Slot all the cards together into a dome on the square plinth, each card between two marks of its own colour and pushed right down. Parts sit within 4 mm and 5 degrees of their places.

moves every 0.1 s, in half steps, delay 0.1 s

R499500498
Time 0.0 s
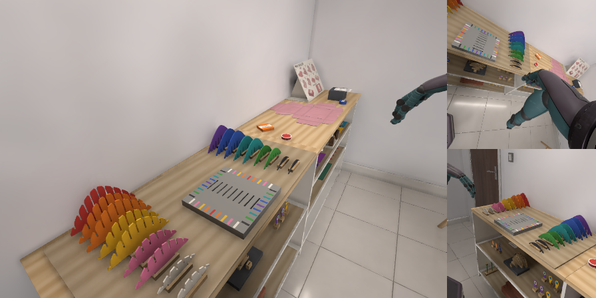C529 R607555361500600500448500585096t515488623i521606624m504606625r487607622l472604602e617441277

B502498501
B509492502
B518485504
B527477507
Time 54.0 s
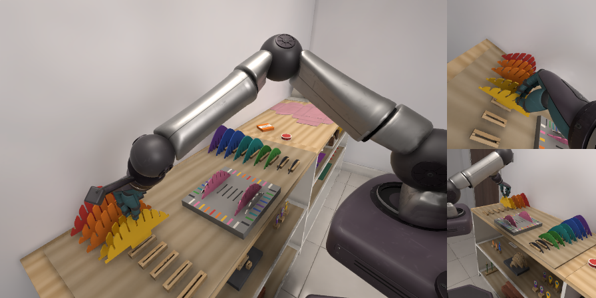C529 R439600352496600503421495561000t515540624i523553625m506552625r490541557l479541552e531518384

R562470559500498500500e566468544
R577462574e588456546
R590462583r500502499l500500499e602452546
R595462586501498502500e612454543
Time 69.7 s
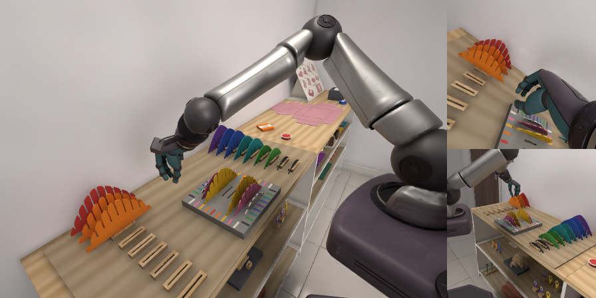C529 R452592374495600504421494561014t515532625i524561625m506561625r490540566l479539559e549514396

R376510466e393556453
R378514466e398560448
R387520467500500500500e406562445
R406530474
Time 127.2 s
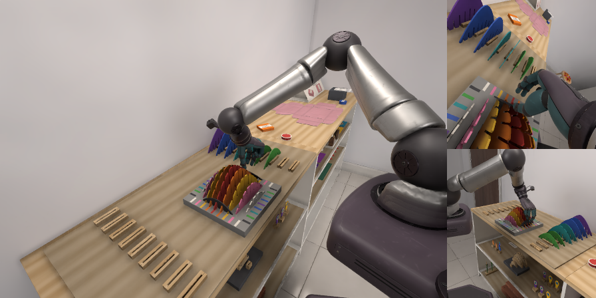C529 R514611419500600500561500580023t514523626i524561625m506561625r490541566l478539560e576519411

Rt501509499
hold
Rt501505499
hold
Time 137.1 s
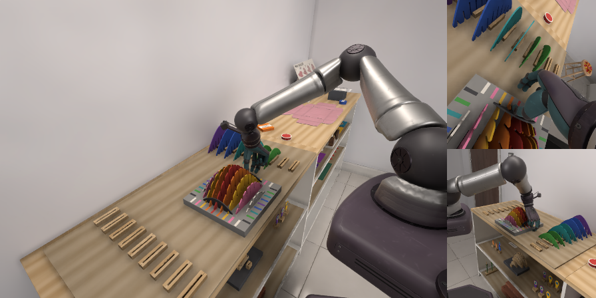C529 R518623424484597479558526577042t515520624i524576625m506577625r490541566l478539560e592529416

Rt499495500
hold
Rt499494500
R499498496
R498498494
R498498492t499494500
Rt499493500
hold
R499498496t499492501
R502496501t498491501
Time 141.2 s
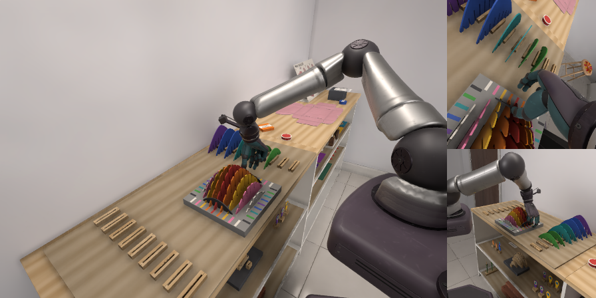C529 R516618423483596479558528577046t515515625i524576625m506577625r490541566l478539560e592526415

Rt500508500
R503522497
Rt500509500
hold
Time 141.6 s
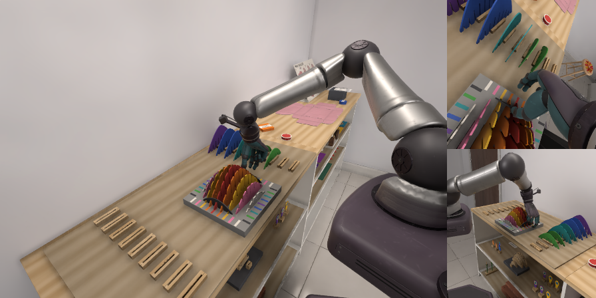C529 R516618423482596478558528576047t515514624i524576625m506577625r490541566l478539560e593526415

Rt501510500
R503520495t501511500
hold
R503518495t501512499
R503508495
R505498495t501512499
R506486498
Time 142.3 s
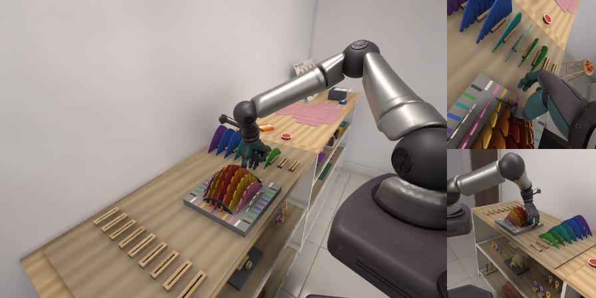C529 R516617422483596478558528576042t515520624i524576625m506577625r490541566l478539560e592526415

R509478504
R518474520e517486493
R531476535t500501500e530492496
R544490552t499493500e541500497
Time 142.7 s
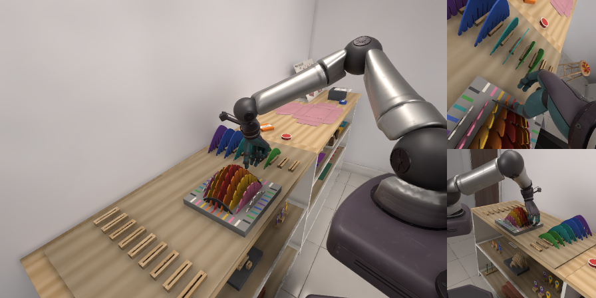C529 R519614425484596479558526577035t516526624i524576625m506577625r490541566l478539560e595523414

R551502565t499492501e545504498
R548510559e539508499
R538510547t500496500e531508500
R525506528t500498500
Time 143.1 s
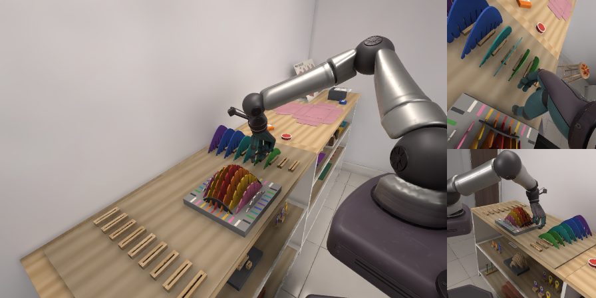C529 R527615436484596479558526577043t515518624i524576625m506577625r490541566l478539560e602524414

hold
hold
hold
hold
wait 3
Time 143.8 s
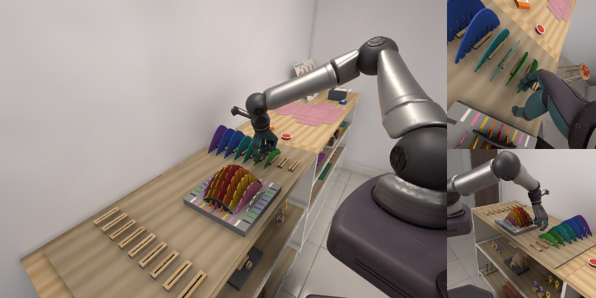C529 R528615437484597479558526577044t515517624i524576625m506577625r490541566l478539560e603524413

hold
R502490501504486499500t500512500i499488500m500488500
R507482504506472500500
R513478509509462502500t500512500i500488500m500488500e534486486
R516480514511458501500t500501500i500499500m500499500e542490486
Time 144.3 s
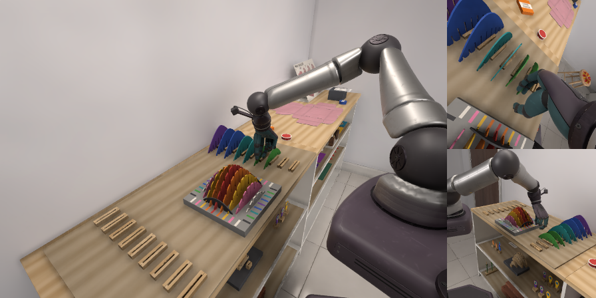C529 R529613438487597481545523586020t515529624i524564625m506564625r490541566l478539560e606522412

R519484517511456501500t501506498i500497499m500497499r500500499l500501499
R520486519511456501500t500503500i500497500m500497500r500499500l500501500
R522490519511454501500t501505499i500496499m500496499r500500499l501500499
R522490519511454503500t501509498i499495499m500495499r500500497l501500498
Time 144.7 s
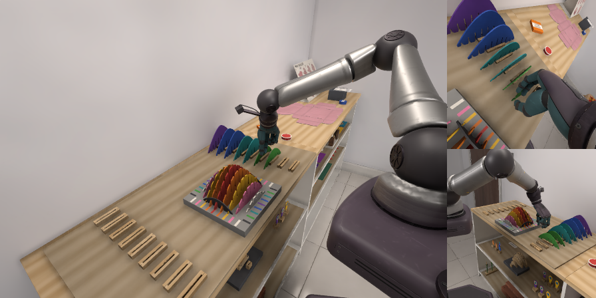C529 R533611442491598484520518596013t515533624i524561625m506561625r490540566l479539559e614521409

R522492519511454503500t500501500i499500500m500499500r500501500l501500500e553502481
R522492519511454503500t500505499i500498500m500498500r500500499l500500499e555506481
R522494519511454501500t499497501i501502501m500501501r500500502l500500501e553508481
R522496519511452501500t500504499i500498500m500497499r500500499l500500499e553510481
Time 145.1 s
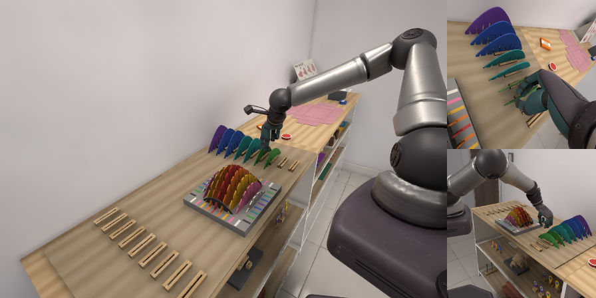C529 R537610446494599488492511599009t515536623i524560625m506560625r490540565l479539559e623521406

R522498519513452501500t499496502i500502501m500501501r500500501l500500501e552512479
R522498519513452503500r500500501e552514479
R522498521511454503500e550516478
R524498520511454503500t500498500e548516478
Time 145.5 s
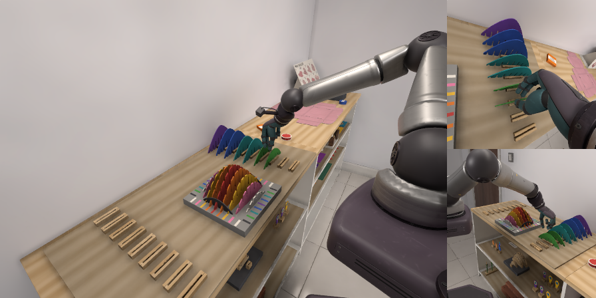C529 R540610449496600493468505594013t515533625i523561626m506560625r490540566l479539559e632523402

R524500520511454501500m500501500e546518479
R524502518511454501500e543522482
R522504519511454501500
R522506519511456503500
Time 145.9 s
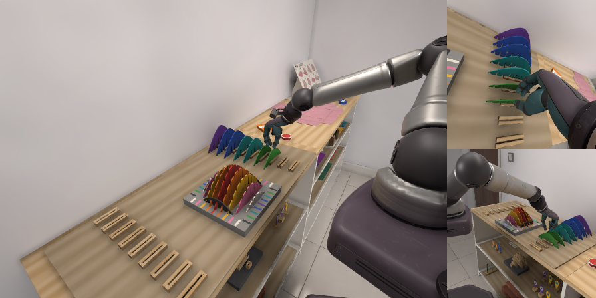C529 R544610453497600498443500582014t515532624i523561626m506561625r490540566l479539559e639526399

R521510517511456503500
R519514515511458503500
R513520511509466502500
R507526504506476500500
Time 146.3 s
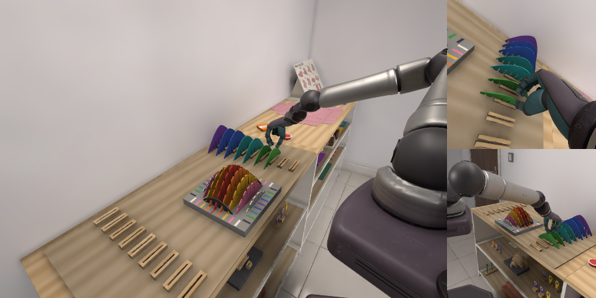C529 R547613457495600503424494564014t515532624i523561626m506561625r490540566l479539559e645533397

R504528501
R501528498502494499500
R501518498e501516504
R499508496
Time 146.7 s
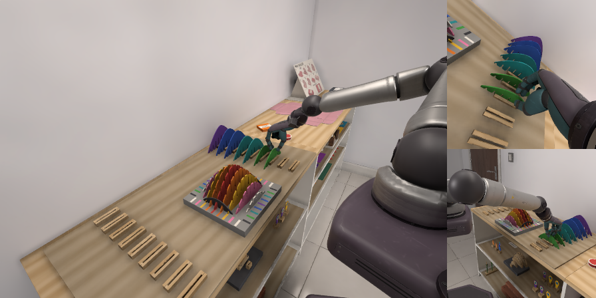C529 R548617457495600504421493561014t515532624i523561626m506561625r490540566l479539559e646537398

hold
hold
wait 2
Rt500505500i500494500m500495500
R502498499
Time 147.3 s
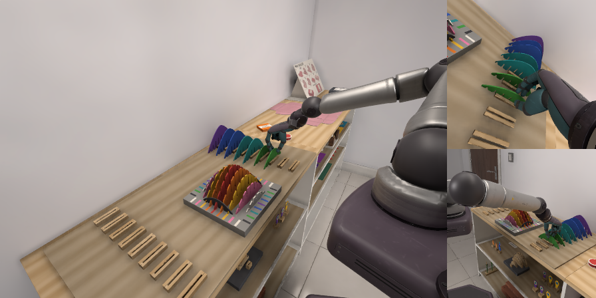C529 R548618457495600504421493561010t515534624i524559626m506559626r490540566l479539559e646538398

Rt500505500i500494500m500495500
Rt500505500i500494500m500494500
R499498498t500504500i500495500m500495500
R499496498t500504500m500495500
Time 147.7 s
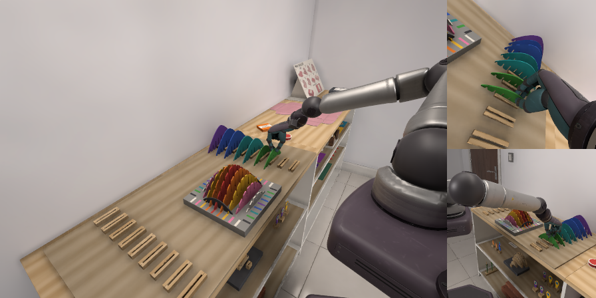C529 R548617457495600504421493561000t515538625i524553626m506553626r490540566l479539559e646538398

R499490498t501505498i499497498m500498498
R499480498t501512495i499494497m500496497r500500498l500500498
R499468498t502518492i498492496m499494495r500500497l501500497
R501460496t502517493m499493496
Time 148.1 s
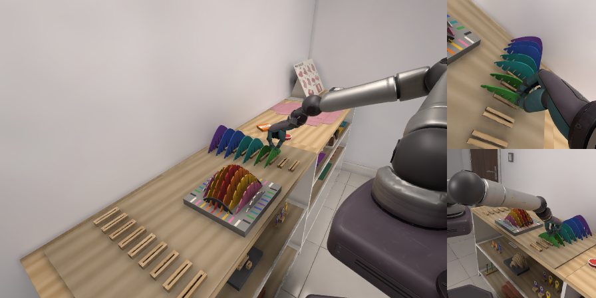C529 R548615457495600504421493561000t515540624i524552625m507553625r490540564l479539558e646536398

R501470496i497491497r500500497l501501497
Rm500492496r500500497
R499494498l500500498
Rr500500497l500500498
